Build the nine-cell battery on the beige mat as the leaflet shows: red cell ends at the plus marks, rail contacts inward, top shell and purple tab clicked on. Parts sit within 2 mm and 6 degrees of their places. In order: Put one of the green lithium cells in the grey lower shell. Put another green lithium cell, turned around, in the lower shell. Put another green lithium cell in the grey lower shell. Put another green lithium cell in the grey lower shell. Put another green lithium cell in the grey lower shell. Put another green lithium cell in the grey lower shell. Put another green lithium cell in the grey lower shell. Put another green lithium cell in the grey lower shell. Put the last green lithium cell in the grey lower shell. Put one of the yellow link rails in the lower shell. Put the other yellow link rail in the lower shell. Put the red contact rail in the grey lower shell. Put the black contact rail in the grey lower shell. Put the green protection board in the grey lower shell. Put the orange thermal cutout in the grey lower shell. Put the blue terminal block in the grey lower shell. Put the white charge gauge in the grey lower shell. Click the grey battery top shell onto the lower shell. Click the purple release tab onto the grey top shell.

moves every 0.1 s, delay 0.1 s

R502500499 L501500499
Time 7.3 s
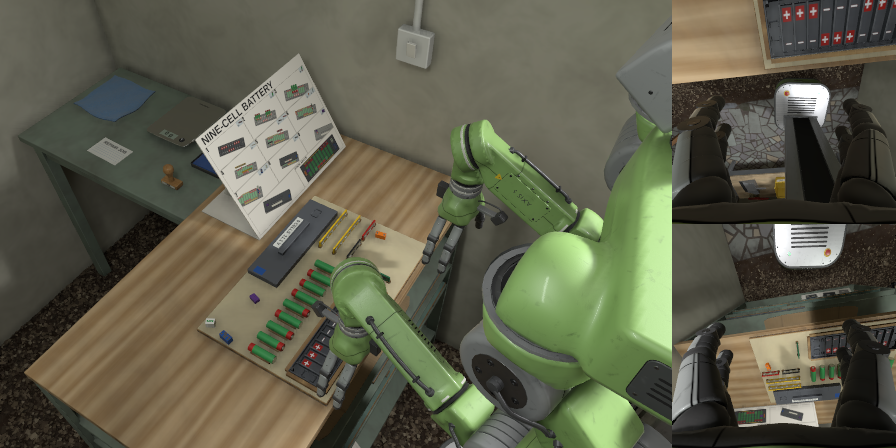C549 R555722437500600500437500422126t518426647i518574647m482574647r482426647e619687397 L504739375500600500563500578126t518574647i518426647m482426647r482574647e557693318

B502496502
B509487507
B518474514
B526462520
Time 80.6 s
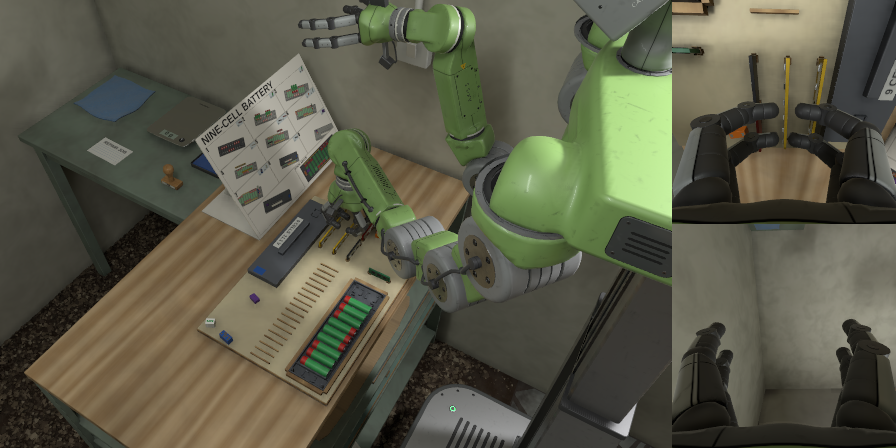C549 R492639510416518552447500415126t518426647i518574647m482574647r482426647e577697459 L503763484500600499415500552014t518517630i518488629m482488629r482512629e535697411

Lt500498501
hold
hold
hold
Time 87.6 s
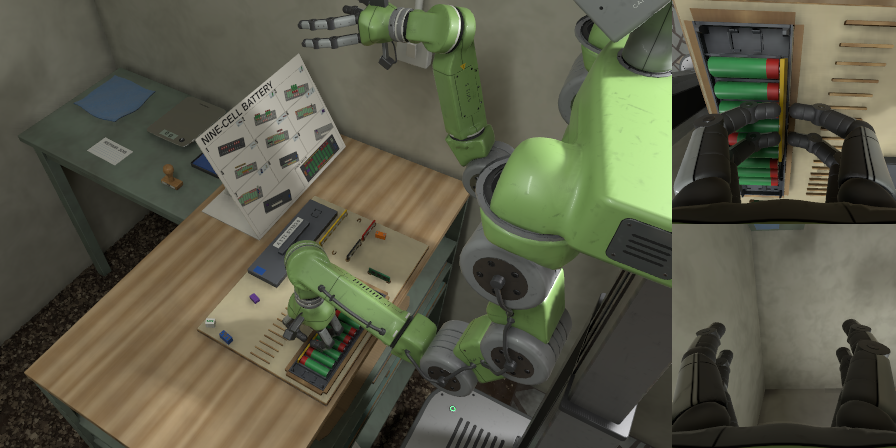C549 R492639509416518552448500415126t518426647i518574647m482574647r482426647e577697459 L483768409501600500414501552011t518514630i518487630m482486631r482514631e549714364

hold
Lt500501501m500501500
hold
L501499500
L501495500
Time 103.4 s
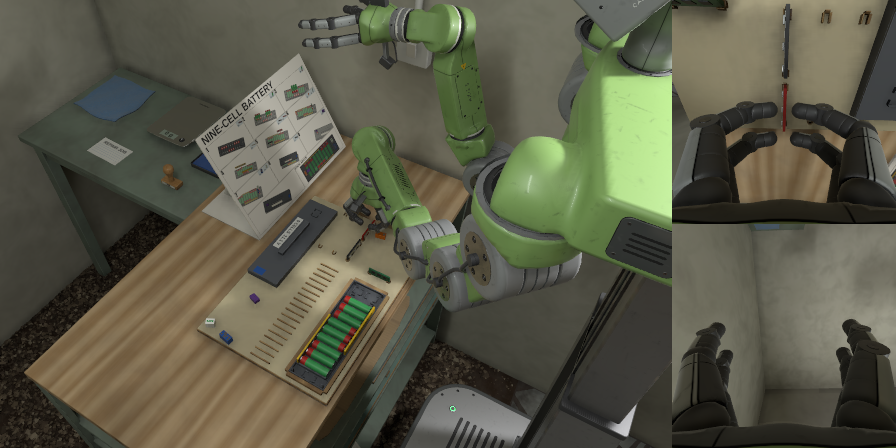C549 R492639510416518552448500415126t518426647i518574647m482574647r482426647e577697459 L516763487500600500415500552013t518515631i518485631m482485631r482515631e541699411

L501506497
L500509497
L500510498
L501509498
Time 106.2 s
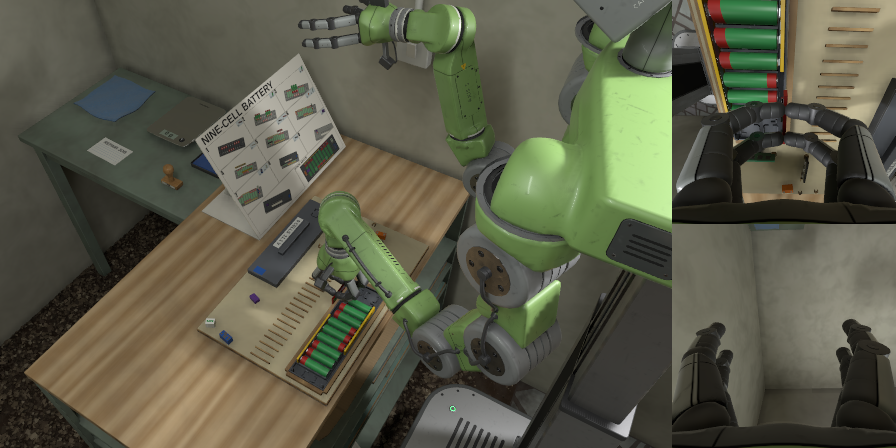C549 R492639509416518552448500415126t518426647i518574647m482574647r482426647e577697459 L497762432500600501415500552000t518508631i518493631m482493631r482508631e547713371

L499513493
L501510498
hold
hold
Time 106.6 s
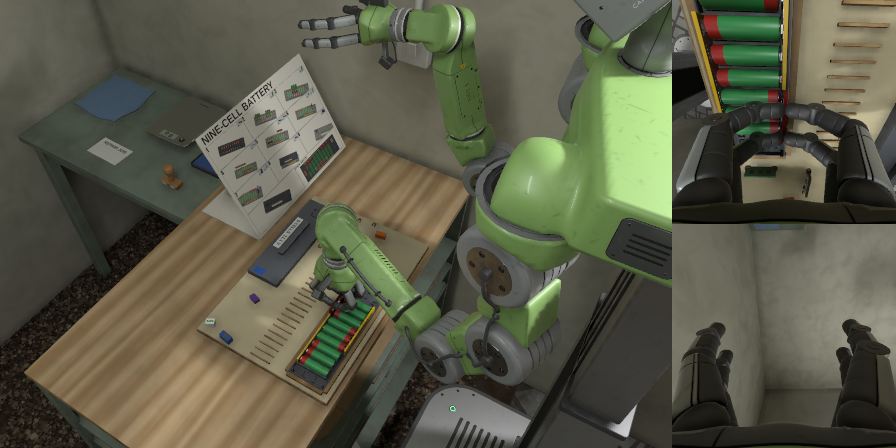C549 R492639510416518552448500415126t518426647i518574647m482574647r482426647e577697459 L496766430500600500415500552000t518508631i518493631m482493631r482508631e547714370

hold
hold
L501501499
L502501499
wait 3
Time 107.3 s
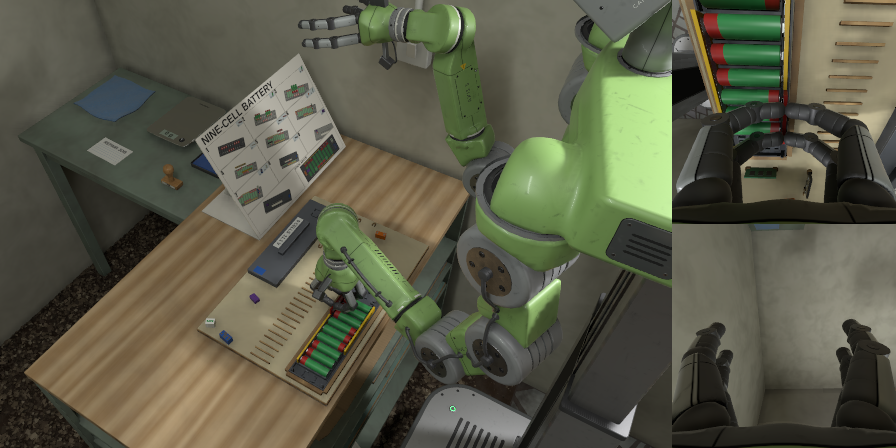C549 R492639510416518552448500415126t518426647i518574647m482574647r482426647e577697459 L497766430500600500415500552000t518508631i518493631m482493631r482508631e548714370

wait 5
L502502500
L503503500
L503504500t500496497i500508495m500508494r500491494
L502504499
L501502499
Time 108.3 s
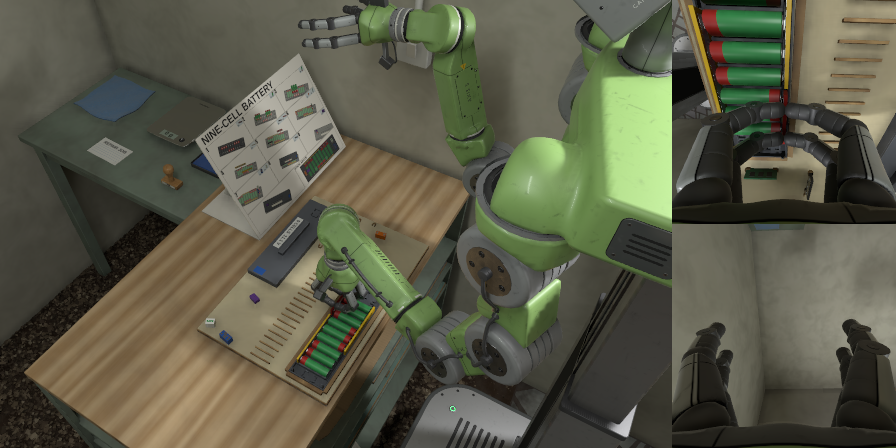C549 R492639510416518552448500415126t518426647i518574647m482574647r482426647e577697459 L497767430500600500415500552000t518508631i518493631m482493631r482508631e548714369

L500501500500500499500
L499501500502500498500
L500502499505500497500
L500501497
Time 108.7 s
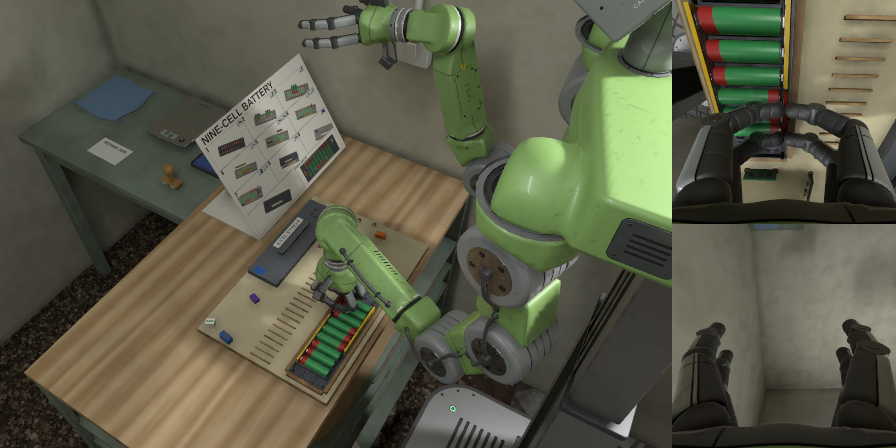C549 R492639510416518552448500415126t518426647i518574647m482574647r482426647e577697459 L497768431502600502415501552000t518508631i518493631m482493630r482508631e547714369

L500501496t500497498i500506496m500506496r500493495
L501502498498500502500t500499500i500502499m500502499r500497499
L502503500495500503500t500501500i500499500m500499500r500501500
Lt500502500m500498500
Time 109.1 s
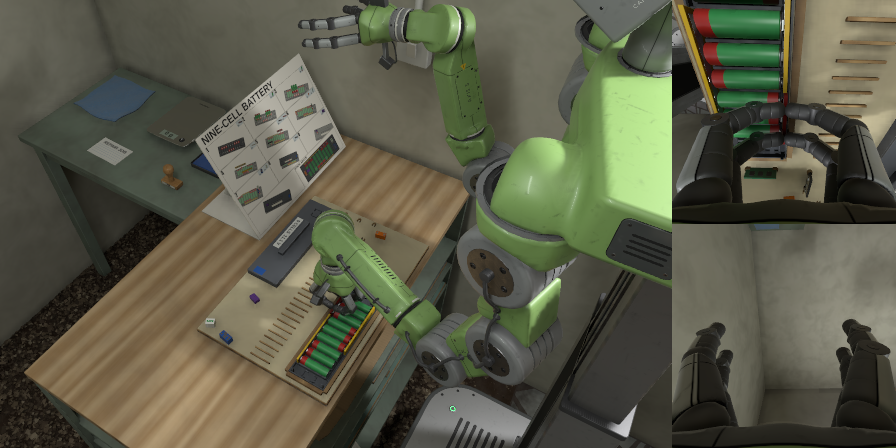C549 R492639509416518552448500415126t518426647i518574647m482574647r482426647e577697459 L496768430502600502415500552000t518508631i518493631m482493630r482508631e548714369

Lt500503500i500497500m500497500r500503500
Lt500504500i500496500m500496500r500504500
Lt500506500i500492500m500494500r500506500
Lt500504500
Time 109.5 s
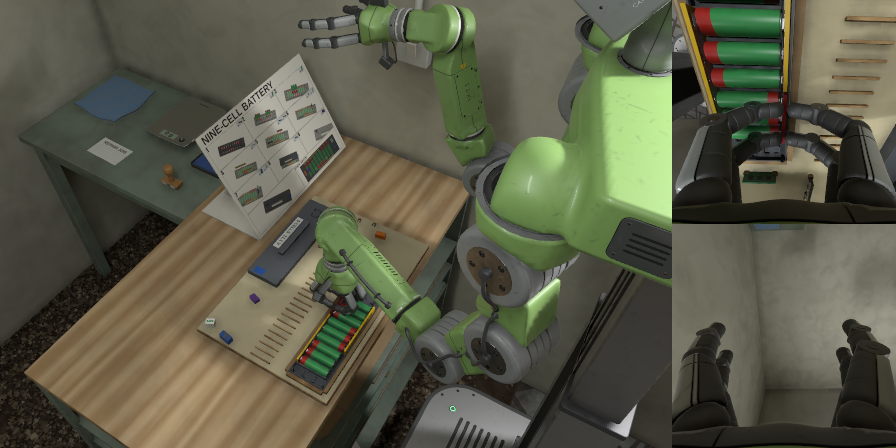C549 R492639510416518552448500415126t518426647i518574647m482574647r482426647e577697459 L497768430501600500415501552005t518512631i518491631m482490630r482511631e547714370

Lm500496500
Li500498500
L501498499
L501495499
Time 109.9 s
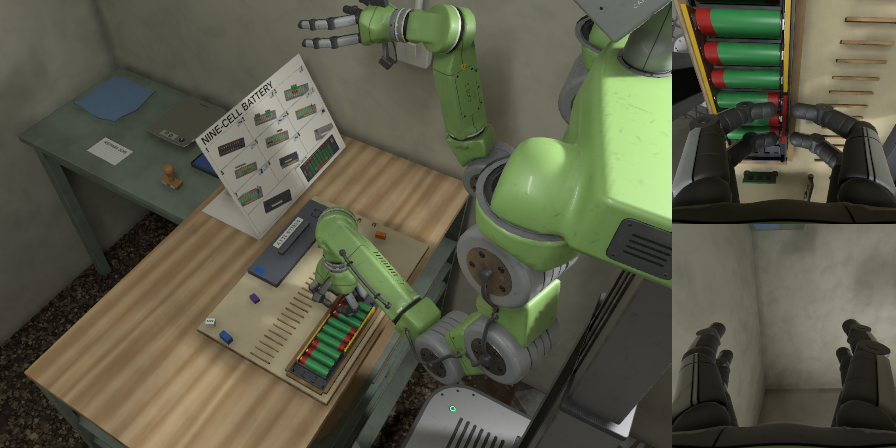C549 R492639510416518552448500415126t518426647i518574647m482574647r482426647e577697459 L497768430501600500415501552014t518515631i518485631m482485630r482515631e547714370

L502492502
L503491507
L506491518
L509493529
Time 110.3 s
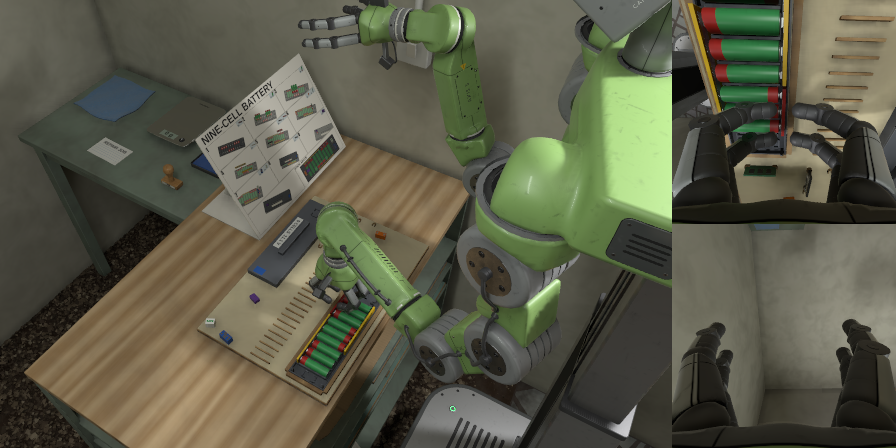C549 R492639509416518552448500415126t518426647i518574647m482574647r482426647e577697459 L497765433501600500415501552014t518515631i518485631m482485630r482515631e546713372

L511494541
L513495549500500501500
L515496553
L515499552
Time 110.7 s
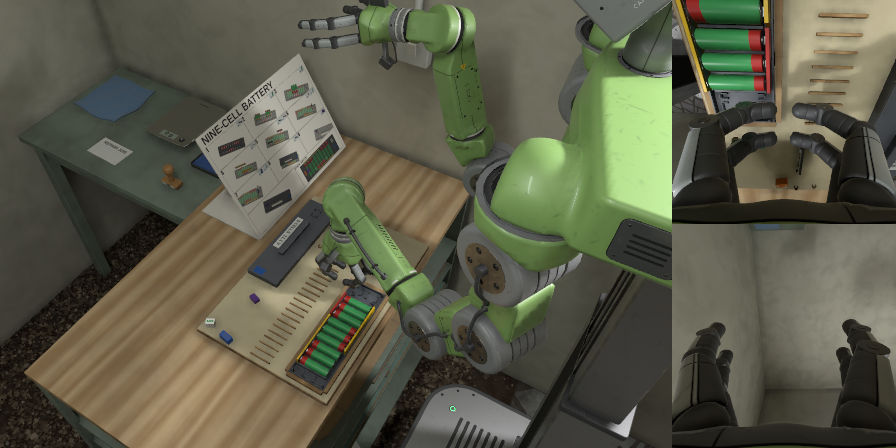C549 R492639510416518552447500415126t518426647i518574647m482574647r482426647e577697459 L501763451500600499415500552014t518515631i518485631m482485630r482515631e542710386

L513501545
L510502535
L507502522
L504501511
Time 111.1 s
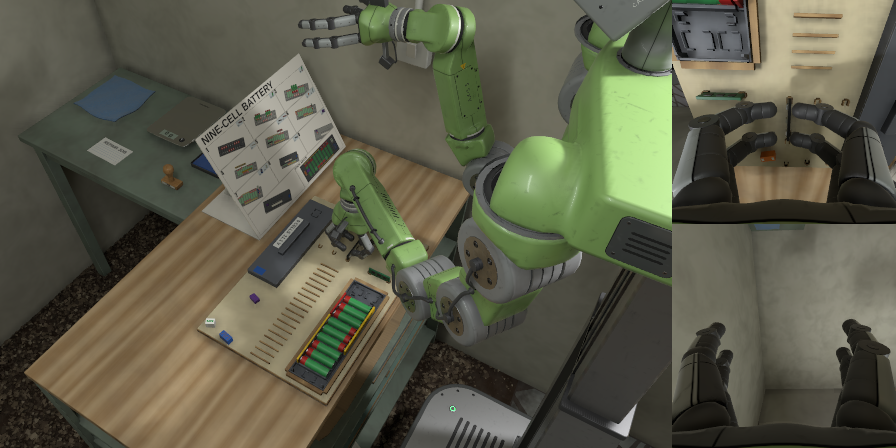C549 R492639510416518552447500415126t518426647i518574647m482574647r482426647e577697459 L506763469500600499415501552014t518515631i518485631m482485630r482515631e539706398

hold
hold
hold
hold
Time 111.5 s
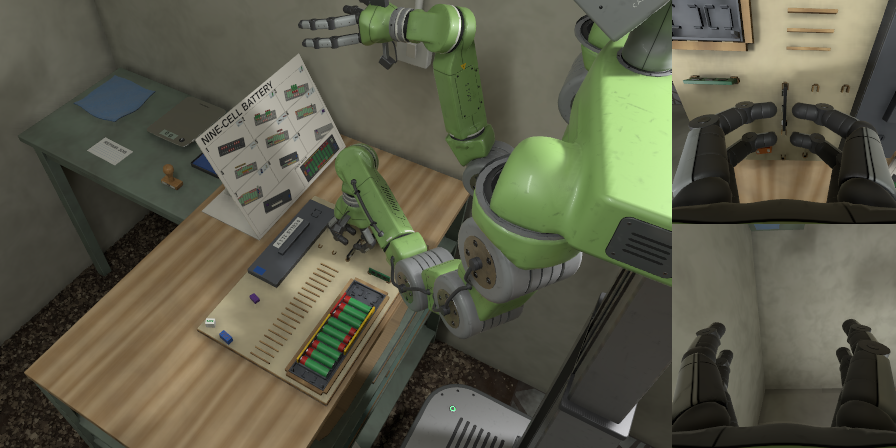C549 R492639510416518552448500415126t518426647i518574647m482574647r482426647e577697459 L507763471500600499415500552014t518515631i518485631m482485630r482515631e539705398

hold
hold
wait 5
L501503498
L500506498
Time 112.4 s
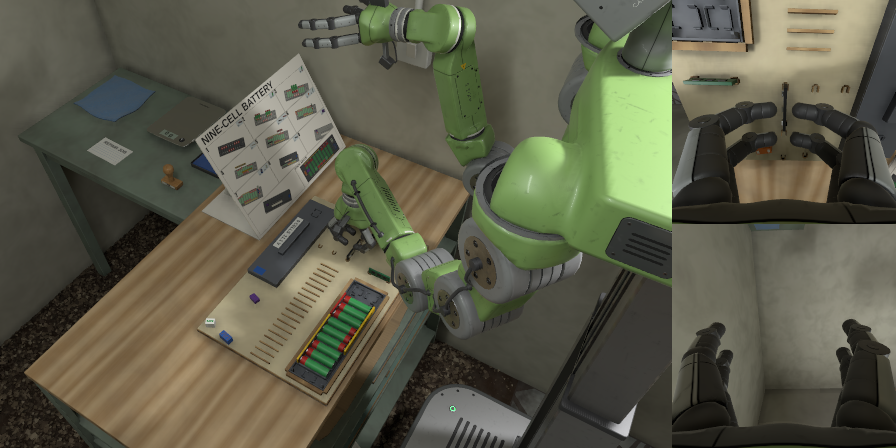C549 R492639510416518552448500415126t518426647i518574647m482574647r482426647e577697459 L507764471500600500415500552014t518515631i518485631m482485630r482515631e539705398

L500510498
L500511498
L500510498
L501508498t500496500i500503500m500502500r500497500
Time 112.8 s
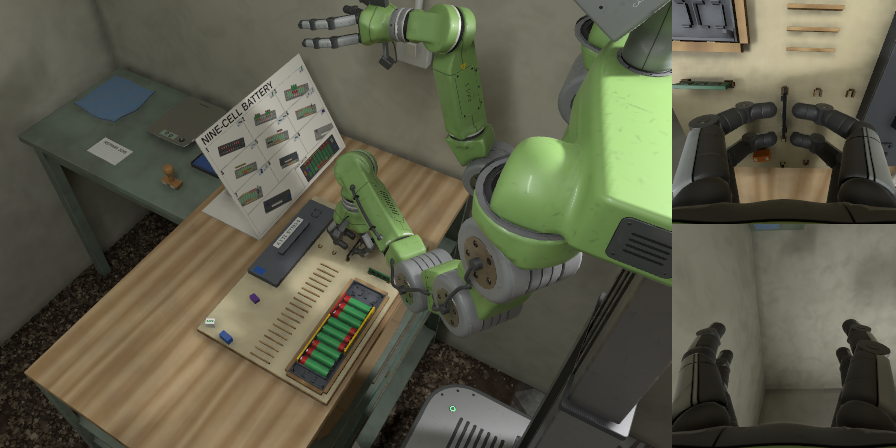C549 R492639510416518552448500415126t518426647i518574647m482574647r482426647e577697459 L506768471500600499415500552014t518515631i518485631m482485630r482515631e539706398

L501505498t500494500i500505500m500505500r500495500
L501503498i500505500r500495500
Lt500496500i500505500m500505500r500495500
Lt500497500i500505500m500505500r500495500
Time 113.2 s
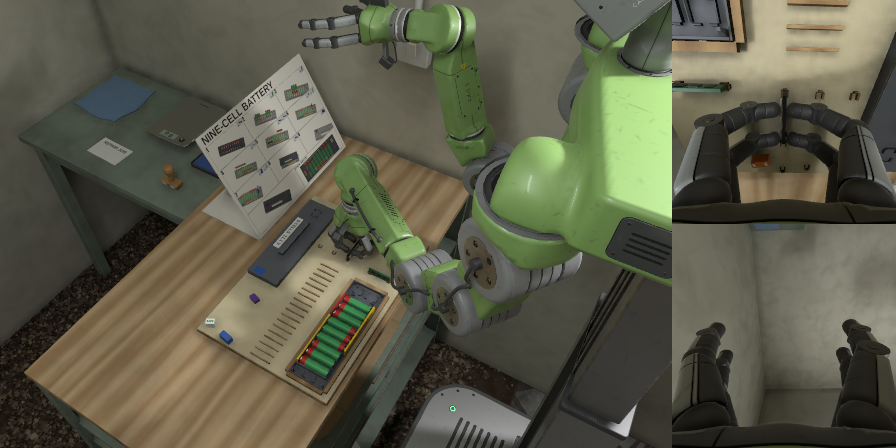C549 R492639510416518552448500415126t518426647i518574647m482574647r482426647e577697459 L506770471500600500415500552003t518509631i518490631m482490630r482510631e539706398

Lt500497500i500505500m500505500r500495500
Lt500496500i500505500m500505500r500495500
L501499498t500500499i500502498m500501499r500498498
L501494498t500498497i500505496m500505496r500495496
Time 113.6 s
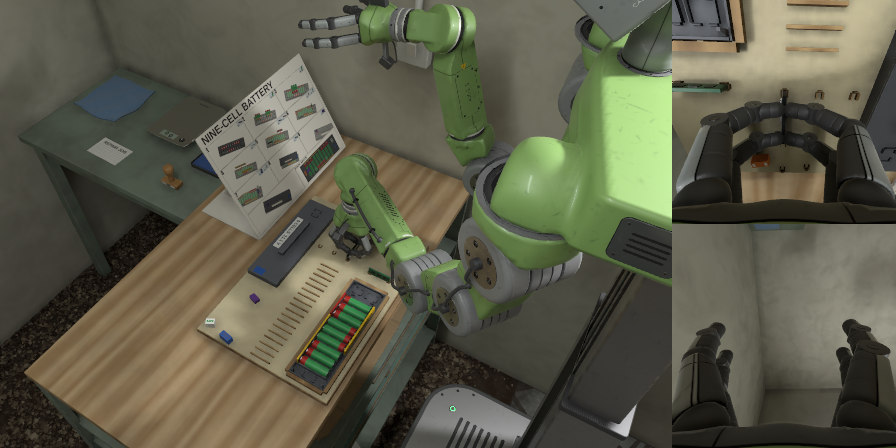C549 R492639510416518552448500415126t518426647i518574647m482574647r482426647e577697459 L506769471500600500415500552000t518507632i518493632m482492632r482507632e539706398

L501488498i500506495m500506495r500494495
L500482497501497500500t500497498i500506496
L500480493500494500500t500496498i500507496m500507496r500492495
L499485485500486500500t500496497m500508495
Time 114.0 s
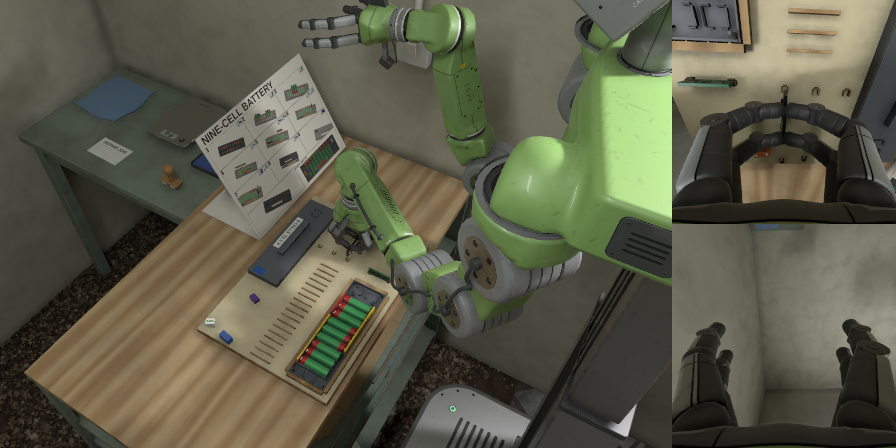C549 R492639510416518552448500415126t518426647i518574647m482574647r482426647e577697459 L506763470500600500413500549000t518508630i518493630m482492630r482507631e540706397

L498491477500476500500r500491495
L497496469499466500500
L496495464499460500500
L495496460499456500500
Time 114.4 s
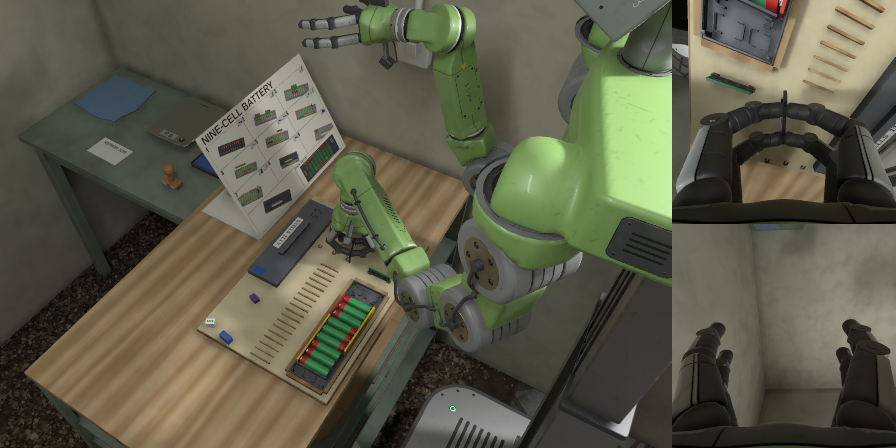C549 R492639510416518552448500415126t518426647i518574647m482574647r482426647e577697459 L505760459500600500400499506000t518508630i518493630m482492630r482507631e541709389

L495496458500454500500
L495498458500454500500
L495499459499454499500
L495499459499453499500
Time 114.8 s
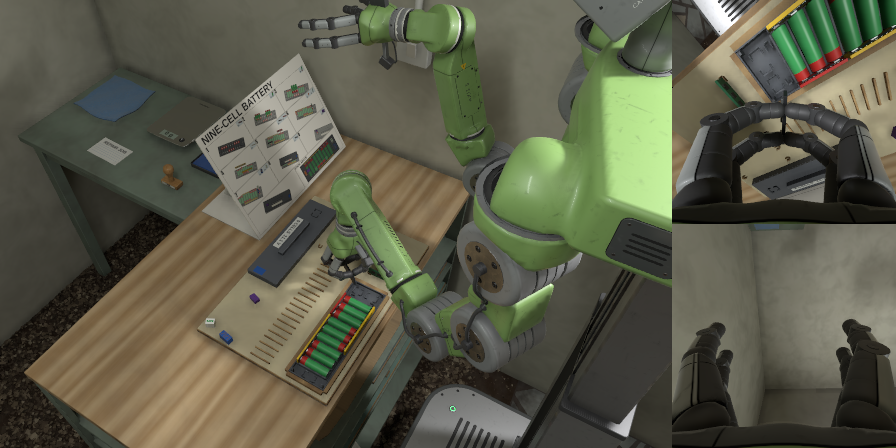C549 R492639510416518552448500415126t518426647i518574647m482574647r482426647e577697459 L502758442500600501417500444000t518508630i518493630m482492630r482507631e545713376

L496500459499453500500
L496501458499454500500
L495502458499454500500
L495503459499454500500
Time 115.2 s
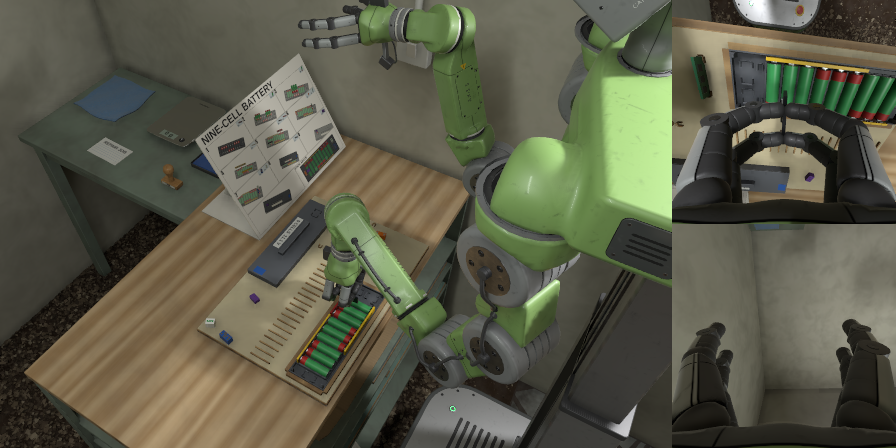C549 R492639510416518552448500415126t518426647i518574647m482574647r482426647e577697459 L500758425500600501471500404000t518508630i518493630m482492630r482507631e550716366

L495504459499453499500
L495505459499454500500
L496506459499455500500
L496506460499455500500
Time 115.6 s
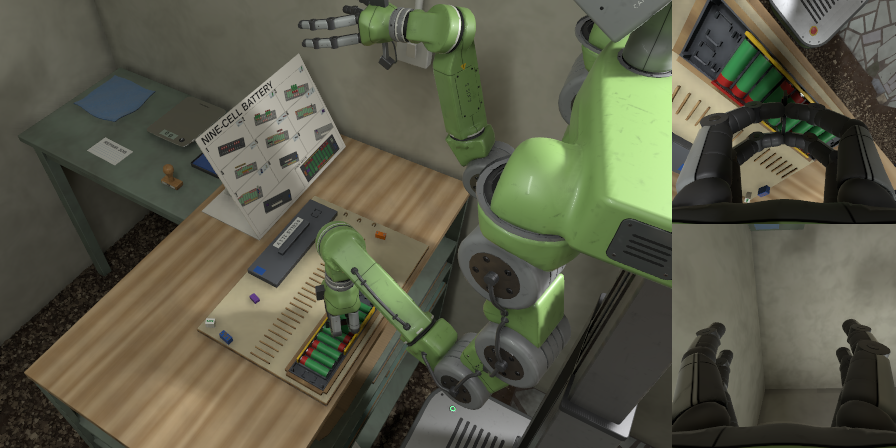C549 R492639509416518552448500415126t518426647i518574647m482574647r482426647e577697459 L497759408500600500537500407000t518508630i518493630m482492630r482507631e557718359

L496506462499457500500
L497506467499463500500
L497507474499470500500
L498510484500481501500
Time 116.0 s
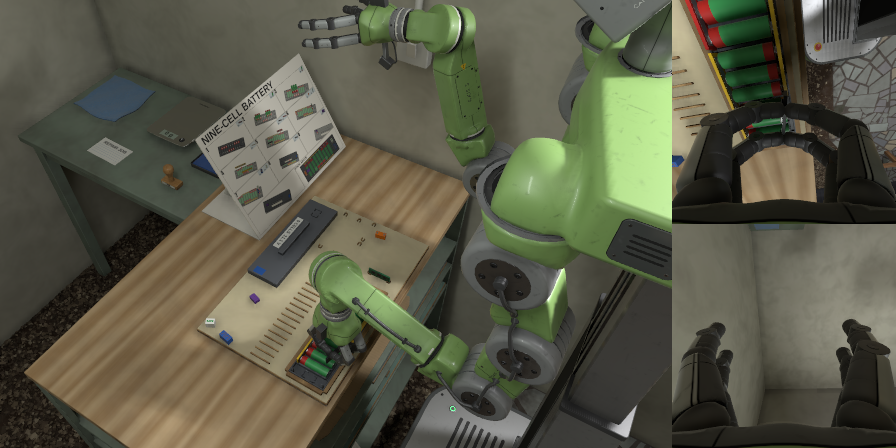C549 R492639509416518552448500415126t518426647i518574647m482574647r482426647e577697459 L495761394501600500580499440000t518508630i518493630m482492630r482507631e562718356

L500513491500490501500
L501512496
L501509498499499500500
L501505499
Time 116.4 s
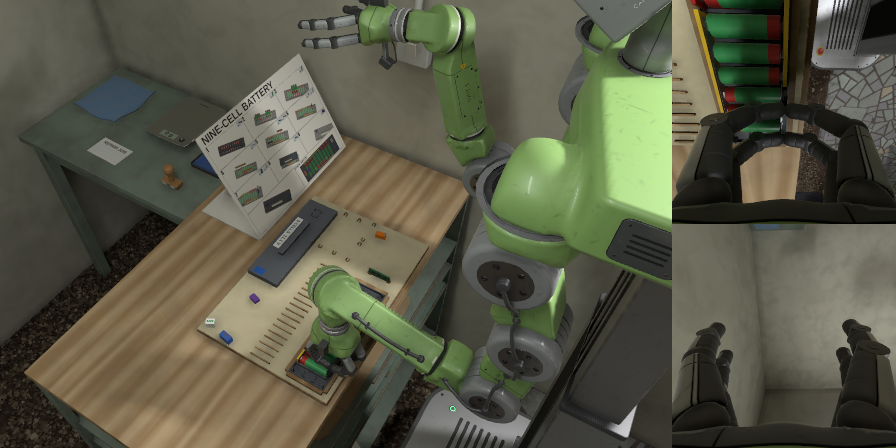C549 R492639509416518552448500415126t518426647i518574647m482574647r482426647e577697459 L495766392501600500585499447000t518508630i518493630m482492630r482507631e564719355

L501502500
hold
hold
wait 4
Lt500496499m500509494
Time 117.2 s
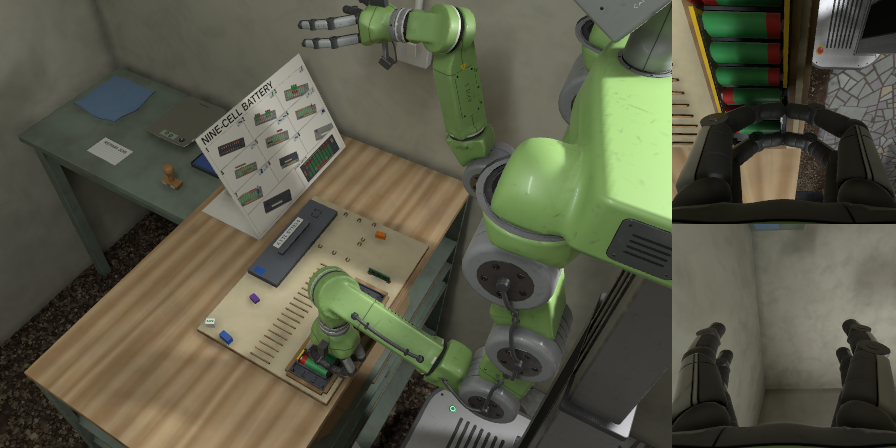C549 R492639509416518552448500415126t518426647i518574647m482574647r482426647e577697459 L495766392500600500585499447000t518508630i518493630m482493630r482507631e564719355

hold
L501502499
L501504499
L501504499501501500500
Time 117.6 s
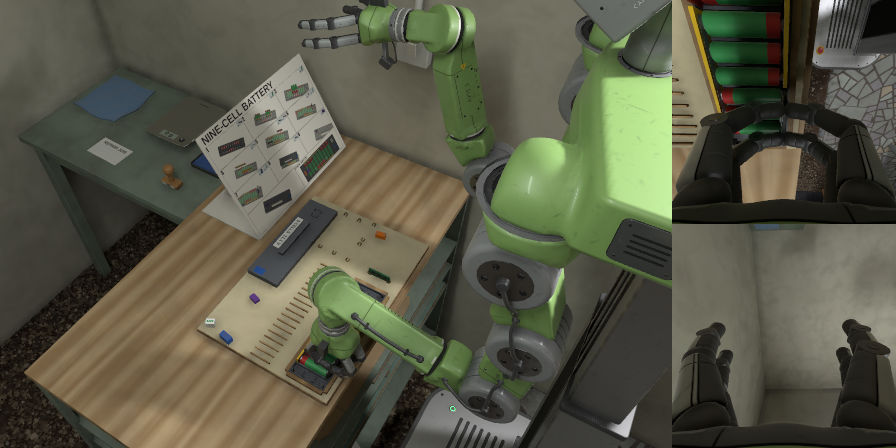C549 R492639509416518552448500415126t518426647i518574647m482574647r482426647e577697459 L495767392501600500585499447000t518507631i518493631m482493630r482507631e564719355

L501504499
hold
L502504498499500500500
L502504499497500502500
